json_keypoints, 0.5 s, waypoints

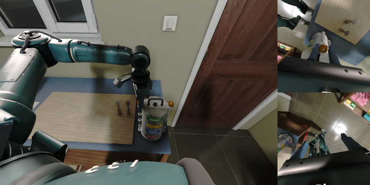R 281 -380 380, 0 1 -100, -48 -88 -1, 110. L 415 158 245, 0 0 -100, 83 56 0, 32. Base. Head 23 43. Camera 106 32 613, 67 29 -68, 39 -92 0
{"right": {"points": [281.1, -381.3, 499.6, 312.1, -323.4, 379.9, 249.7, -437.5, 379.2]}, "left": {"points": [414.9, 157.9, 365.0, 436.0, 172.2, 244.9, 393.2, 143.4, 245.1]}, "base": [0.0, 0.0, 0.000], "head": [0.401, 0.750]}

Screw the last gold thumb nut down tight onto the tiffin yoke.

{"right": {"points": [281.4, -380.7, 499.0, 311.2, -323.0, 379.0, 250.4, -437.9, 379.1]}, "left": {"points": [414.6, 157.0, 366.0, 426.8, 179.3, 245.9, 402.1, 134.2, 246.0]}, "base": [-0.2, 0.3, 0.000], "head": [0.398, 0.749]}
